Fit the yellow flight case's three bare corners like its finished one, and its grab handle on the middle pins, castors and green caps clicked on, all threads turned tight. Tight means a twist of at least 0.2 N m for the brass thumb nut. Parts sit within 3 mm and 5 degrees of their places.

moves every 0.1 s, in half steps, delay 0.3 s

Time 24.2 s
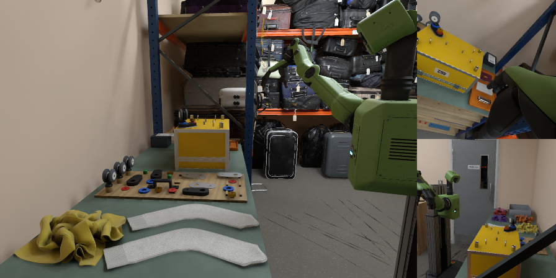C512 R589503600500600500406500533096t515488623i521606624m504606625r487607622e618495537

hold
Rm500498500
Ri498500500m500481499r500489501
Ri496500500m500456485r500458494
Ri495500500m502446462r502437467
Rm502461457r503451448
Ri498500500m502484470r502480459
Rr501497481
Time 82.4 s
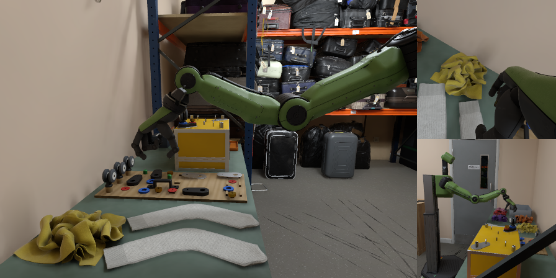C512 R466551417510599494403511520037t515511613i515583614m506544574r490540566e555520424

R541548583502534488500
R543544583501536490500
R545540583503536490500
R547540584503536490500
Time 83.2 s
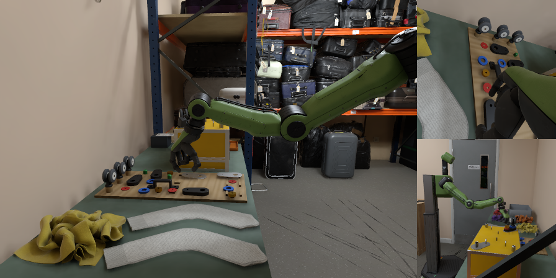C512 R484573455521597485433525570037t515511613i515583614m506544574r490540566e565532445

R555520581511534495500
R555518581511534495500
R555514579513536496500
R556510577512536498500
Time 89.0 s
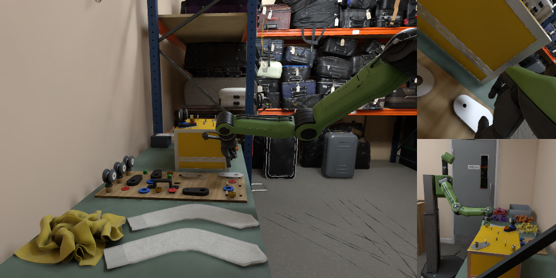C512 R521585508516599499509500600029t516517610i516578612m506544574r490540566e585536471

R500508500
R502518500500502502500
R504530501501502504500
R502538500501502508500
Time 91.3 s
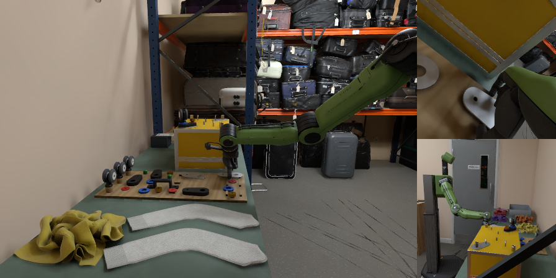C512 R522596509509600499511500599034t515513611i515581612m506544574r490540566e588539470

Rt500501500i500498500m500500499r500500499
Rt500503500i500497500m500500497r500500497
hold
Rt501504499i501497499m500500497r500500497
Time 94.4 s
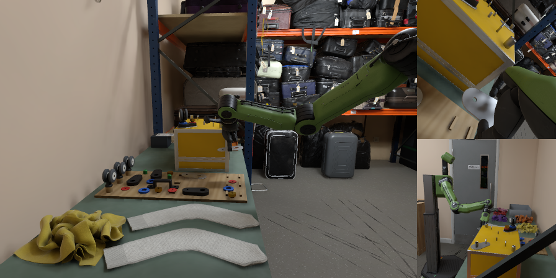C512 R522566509513599508505491600030t516516607i516578608m506545563r490542556e588532477

R501450494515484506500
R501470496508490503500
R500486498504496503500
hold
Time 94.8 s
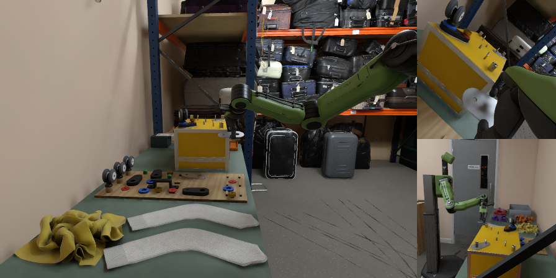C512 R522549509501596527487473595030t516516607i516578608m506545563r490542556e596527486

R500500500
hold
R500498500
R500488500e498490500
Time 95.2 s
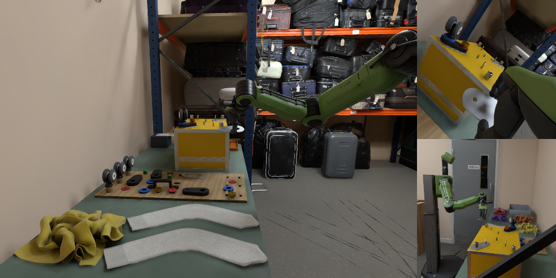C512 R522547508499595530485470594030t516516607i516578608m506545563r490542556e597527487

R500474500e498474500
R500462500e500462500
R502460498t499505498m500500499r499501499e500460500
R502468498e500468500
hold
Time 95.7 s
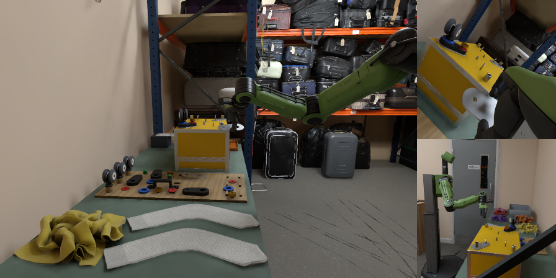C512 R522544508499595530485470594030t516516607i516578608m506545563r490542556e597524487

hold
hold
hold
hold
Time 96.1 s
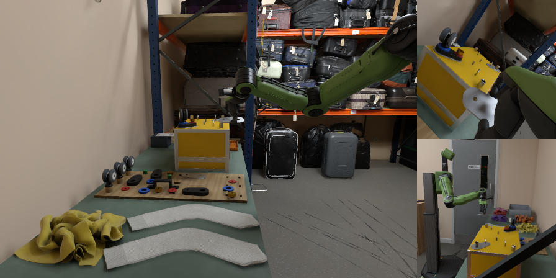C512 R522537508499595530485470594029t516518607i516579608m506545562r489543555e597517487

B500500499
R500498500 B500500490
B500500474
B500500456
R504500503 B500500444
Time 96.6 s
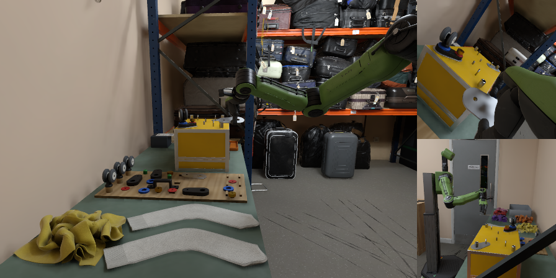C512 R522538508499595530485470594029t516518607i516579608m506545562r489543555e597518487

R504500503 B500500437
R502498500500500500500 B500500438
B500500445
B500500459
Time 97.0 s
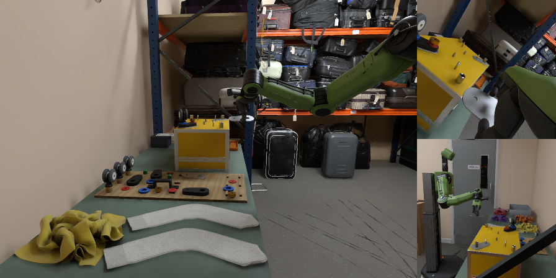C512 R541538526503595530498470595029t516518607i516579608m506545562r489543555e615518496

R498500498 B500500475
B503500492
B514500500
R496500497 B529500502
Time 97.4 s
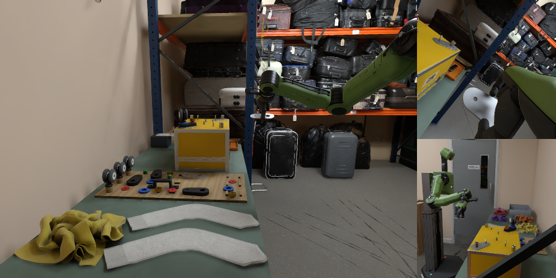C512 R562537542507595529512470595029t516518607i516579608m506545562r489543555e628518500

B541500501
B543500501
B534500500
B518500500
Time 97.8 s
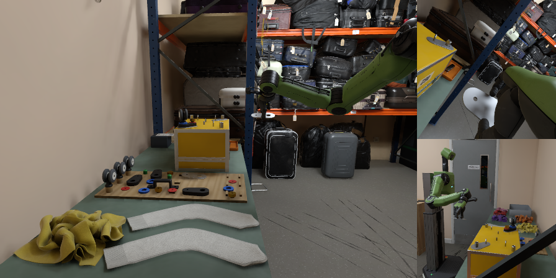C512 R560537543507595529513470595029t516518607i516579608m506545562r489543555e624518501

B504500506
R512492498 B499500520
B499500538
R490502497 B500500553
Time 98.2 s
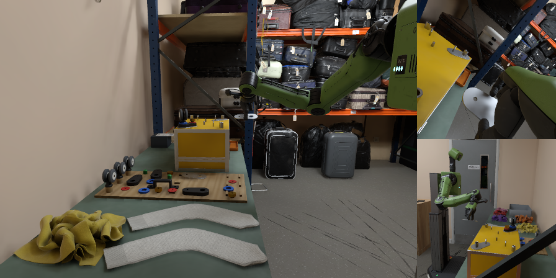C512 R542538544508595529513470595029t516518607i516579608m506545562r489543555e609518502

B500500562
R498498498500500500500 B500500564
B500500560
B500500549
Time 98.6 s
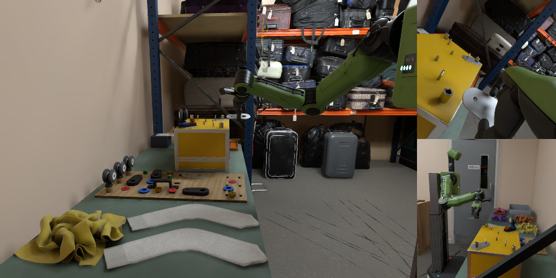C512 R529538534504595529503470595029t516518607i516579608m506545562r489543555e598518499

B500500535
B500500517
hold
R504500503
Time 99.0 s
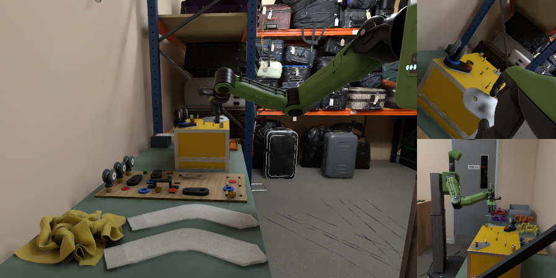C512 R503537510499595530485470594029t516518607i516579608m506545562r489543555e576518488

hold
hold
hold
R499496506500504502500
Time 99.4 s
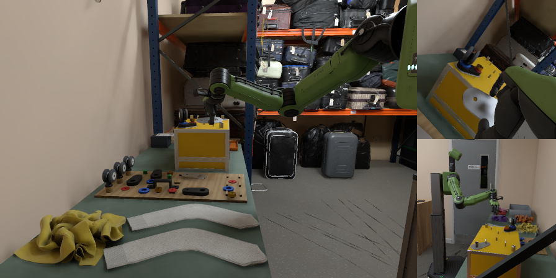C512 R500537508498595530483470594029t516518607i516579608m506545562r489543555e575518488

R497494518497510504500
R495488534497518508500
R493484546497526510500
R494482554494532511500
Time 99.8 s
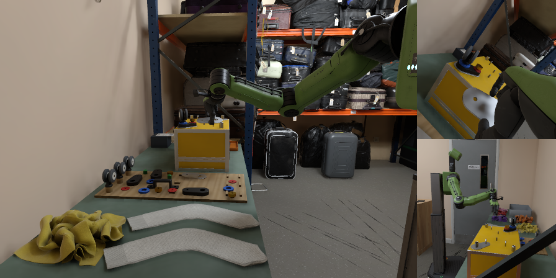C512 R500537509498595530485470594029t516518607i516579608m506545562r489543555e575517488

R498482556494534513500
R504482555494534511500
R509482552492534511500
R509484550492534511500
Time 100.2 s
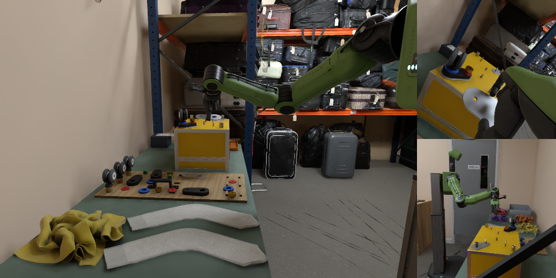C512 R499535518497596527504473596029t516518607i516579608m506545562r489543555e571514488

R511488548492532511500
R516490545492532511500
R520490543492534511500
R523492540492534511500
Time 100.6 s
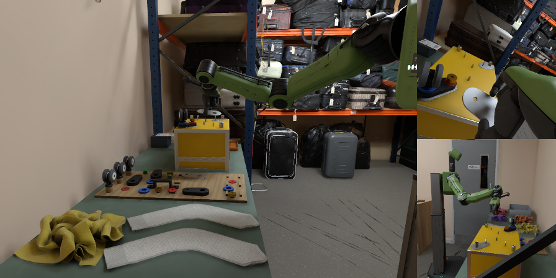C512 R500531529495597522531481593029t516518607i516579608m506545562r489543555e566509487

R525494538491534509500
R526498532491532509500
R526502528491532507500
R523510522491526505500
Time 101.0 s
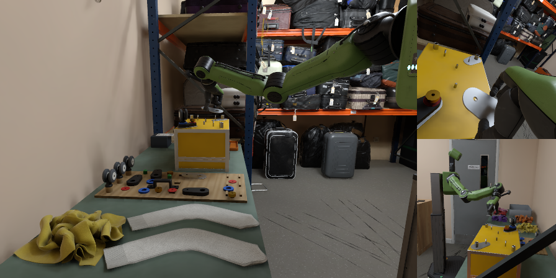C512 R504529539492598517555490583029t516518607i516579608m506545562r489543555e562504487

R516516514493518503500
R509518505498510502500t498504499i501493499
R502514500500504500500
hold
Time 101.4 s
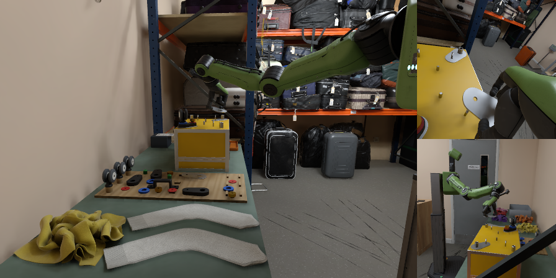C512 R509530545490599512573499568029t516518607i516579608m506545562r489543555e559498487

hold
hold
hold
hold
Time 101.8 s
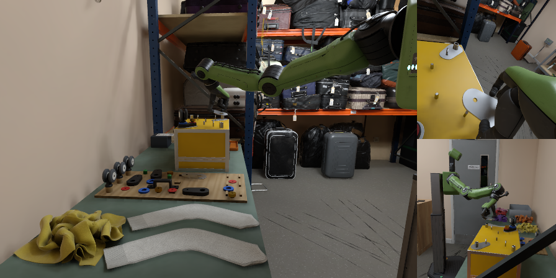C512 R510533546490599511576500565029t514517607i516579608m506545562r489543555e559498487

R500506500
R502512500
R500522498500502498500
R500530498
R500532498
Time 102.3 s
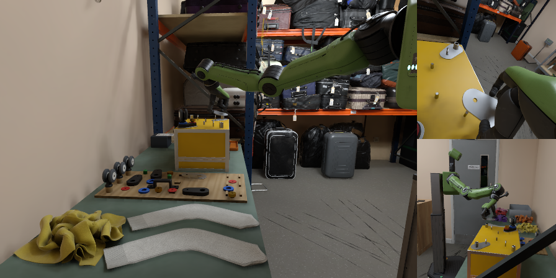C512 R510534546490599511576500565029t514517607i516579608m506545562r489543555e559498487

R500528498
R500522498t501504498
R500518500
R500512500
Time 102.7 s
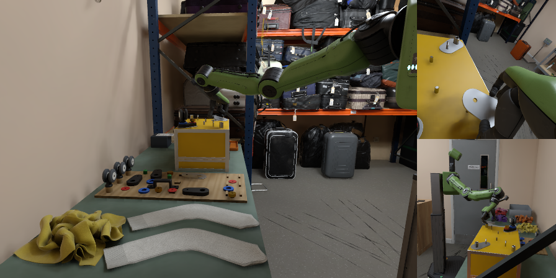C512 R510541546491599511577499564029t514517607i516579608m506545562r489543555e558501485

R502508498
hold
hold
R502500500
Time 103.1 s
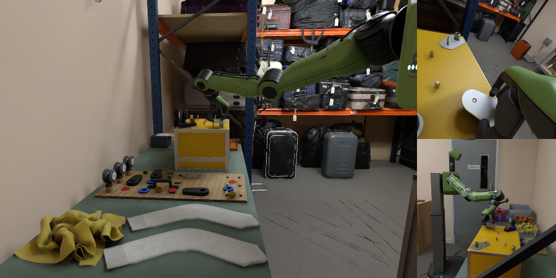C512 R510544546491599511577499564029t515518607i516579609m506545562r489543555e558501485

hold
hold
R500504500
R500510500
R502518500
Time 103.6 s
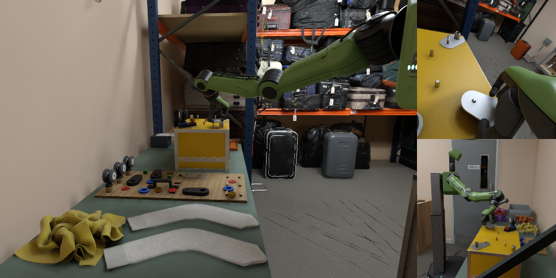C512 R510544546492599511577499564029t516518607i516579609m506545562r489543555e558502485

R502522500
R502518500
R502512500502500500500
hold
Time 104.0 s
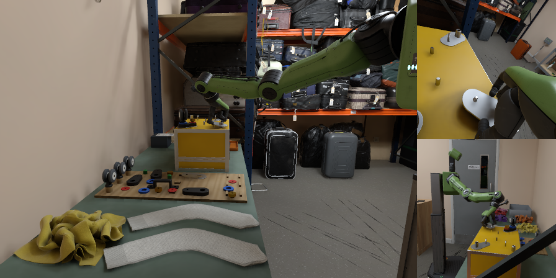C512 R510547546492599511577499564029t516518607i516579609m506545562r489543555e558502484

R502500500500500500500
hold
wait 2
Rt499502499i500497499
Rt499500500i500499500
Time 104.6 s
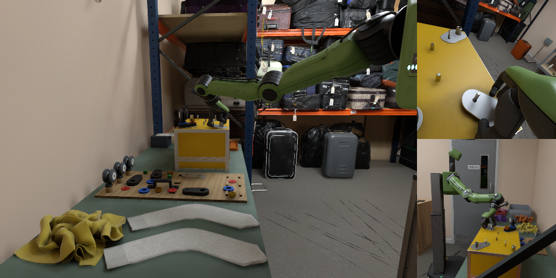C512 R510549546492599512577499564029t516518607i516579609m506545562r489543555e558503484

Rt500498500i500502502
Rt500497502i500503505
Rt500497502i500502503
Rt499497504m500499504r500498504
R498496500i499500500m500499505
R500490500m500499507r500499505
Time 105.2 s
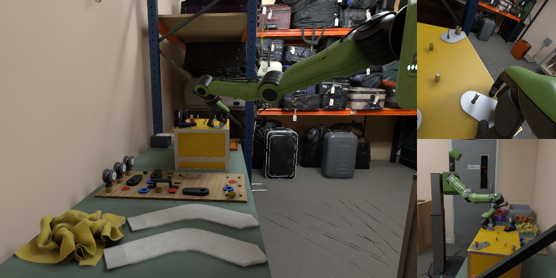C512 R510549546492599512577499564033t516515608i516581612m506545562r489543555e558503484

R500472500t500499500m500500505r501499505
R500448498m500500505r501499505
R500442498m500500504r500499504
R500456498502500502500
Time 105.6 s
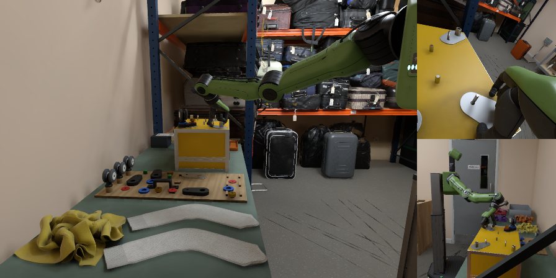C512 R510548546492599512577499564034t515513611i515581612m506544569r489541560e558503484

R500474500r500500502
R500488500m500500501
hold
hold
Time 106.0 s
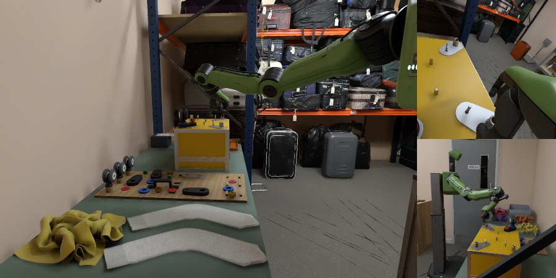C512 R510537546491599512577499564035t515512611i515581612m506544574r490540565e559500486

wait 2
B500500505
B500500517
B500500529
R499500496 B500500531
B500500520
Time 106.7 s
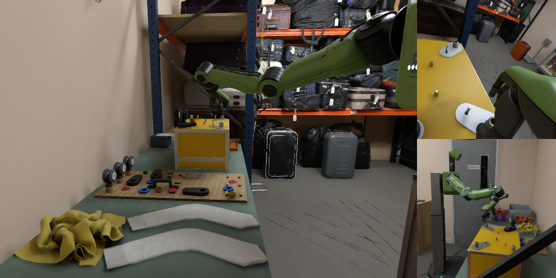C512 R509537545491599512576499565035t515512611i515581612m506544574r490540566e557500485

hold
hold
hold
hold
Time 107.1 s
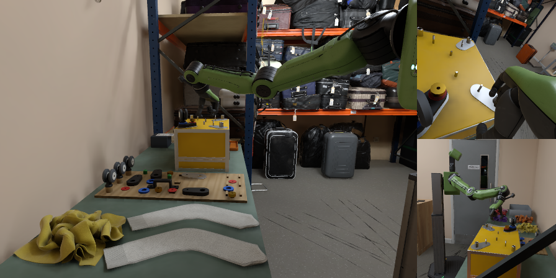C512 R497537534490599512571499570035t515512611i515581612m506544574r490540566e551500480

hold
R495500493500496498500t500499501i500502501
R492502489498490498500t500499502
R485504480497482495500i500501501
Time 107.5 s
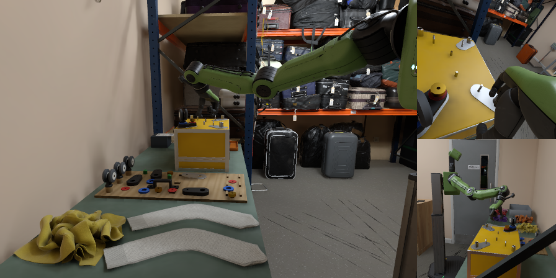C512 R498537535490599512571499570035t515512611i515581612m506544574r490540566e551500480

R478504469495474491500
R473506460495468489500
R474508458495466489500
R474508458495466489500
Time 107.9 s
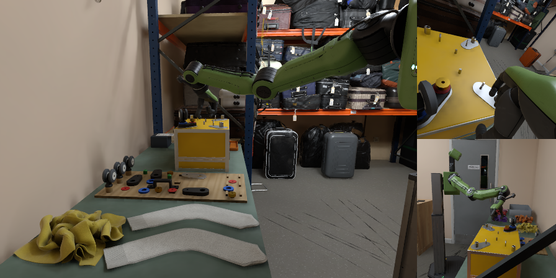C512 R496537533491599510566499575037t515511613i515583613m506544574r490540566e551501479

R476506456495466489500
R478506454495466489500
R480508455495468489500
R480510457495468489500
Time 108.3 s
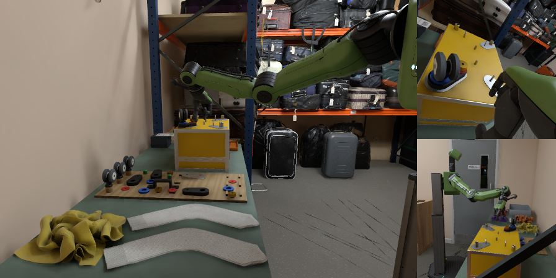C512 R491539524497600505545497589037t515511613i515582614m506544574r490540566e551505477

R482516459497468490500
R486534468497476492500
R491556478499486494500
R495576489498492498500
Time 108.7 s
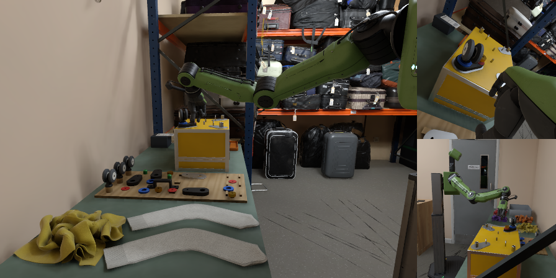C512 R486541514505600502521497598037t515511613i515582614m506544574r490540566e551509474

R498588498
R500582500500500502500
R500566500499500504500
R500540500
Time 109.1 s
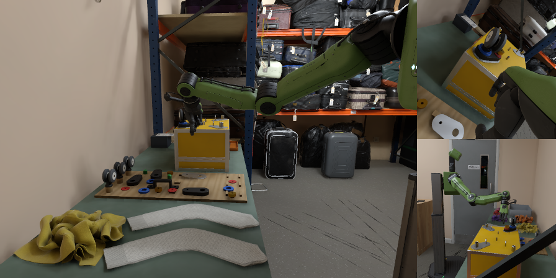C512 R485552509509600501508498600037t515511613i515582614m506544574r490540566e552514471

R500520500
R500506498
R500502498
hold
